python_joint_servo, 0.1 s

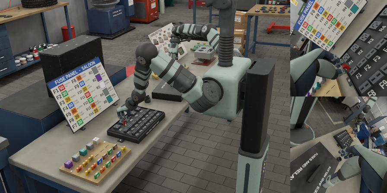R joints 124 40 11 45 4 -96 -125, 519 -428 195, 0 0 -100, -14 99 0, 81, tips 13 -10 103, 18 89 104, 3 90 105, -11 90 102. L joints 138 16 19 122 23 22 -4, 507 184 85, 4 0 -100, -100 -1 -4, 2, tips 12 -30 104, 21 -44 106, 5 -46 105, -9 -34 49. Torso joints 721. Base. Camera -355 1321 920, 48 -75 -44, -86 -51 -6
right.servo_j([2.157, 0.699, 0.196, 0.788, 0.066, -1.669, -2.181])
right.gripper.move(0.081)
right.move_thumb(0.013, -0.010, 0.103)
right.move_index(0.018, 0.089, 0.104)
right.move_middle(0.003, 0.090, 0.105)
right.move_ring(-0.011, 0.090, 0.102)
left.servo_j([2.400, 0.288, 0.327, 2.127, 0.404, 0.386, -0.070])
left.gripper.move(0.002)
left.move_thumb(0.012, -0.030, 0.104)
left.move_index(0.021, -0.044, 0.106)
left.move_middle(0.005, -0.046, 0.105)
left.move_ring(-0.009, -0.034, 0.049)
torso.move(0.721)
base.move(0.000, 0.000, 0.000)

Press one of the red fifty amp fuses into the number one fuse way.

right.servo_j([2.161, 0.699, 0.194, 0.794, 0.066, -1.667, -2.181])
left.servo_j([2.358, 0.276, 0.329, 2.119, 0.398, 0.421, -0.060])
left.gripper.move(0.000)
left.move_thumb(0.015, -0.048, 0.098)
left.move_index(0.018, -0.034, 0.102)
left.move_middle(0.004, -0.038, 0.101)
left.move_ring(-0.009, -0.035, 0.048)
